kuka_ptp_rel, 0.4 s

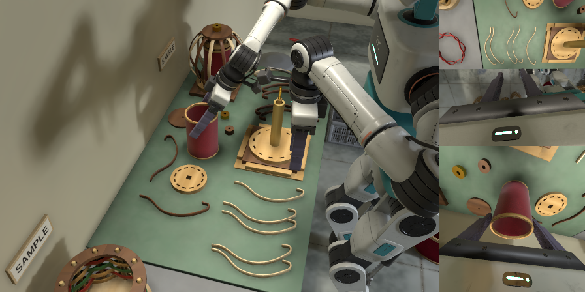R joints 97 4 -109 76 -109 65 -101, 612 15 117, 50 0 -87, 0 100 0, 112. L joints 124 70 -97 123 -67 104 -125, 338 300 278, 0 0 -100, 0 -100 0, 50. Torso joints 365. Base. Camera 412 1019 958, 10 -73 -68, -99 -13 -1

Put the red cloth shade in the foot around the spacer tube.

R: PTP_REL {A1 -0.03, A2 0.00, A3 -0.02, A4 0.02, A5 -0.03, A6 0.00, A7 0.05}
R: GRIP(106.0)
